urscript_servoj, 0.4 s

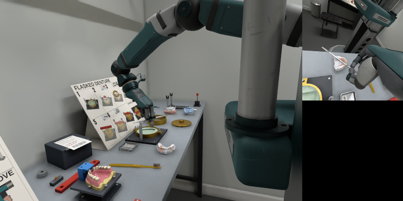R joints -64 62 60 92 -159, 313 465 116, 20 -8 -98, -67 -73 -8, 0, tips 18 37 106, 19 53 108, 7 45 63. Torso joints 712. Base. Camera -388 248 364, 94 27 -22, 27 -96 -4
servoj([-1.1218, 1.0860, 1.0403, 1.6143, -2.7713])
rq_move(255)
set_thumb([0.018, 0.037, 0.106])
set_index([0.019, 0.053, 0.108])
set_middle([0.007, 0.045, 0.063])
set_torso([0.712])
set_base([0.000, 0.000, 0.0000])

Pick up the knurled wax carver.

servoj([-1.0753, 1.0510, 1.0323, 1.5324, -2.4366])
set_thumb([0.019, 0.045, 0.102])
set_index([0.020, 0.045, 0.103])
set_base([0.000, 0.000, -0.0002])
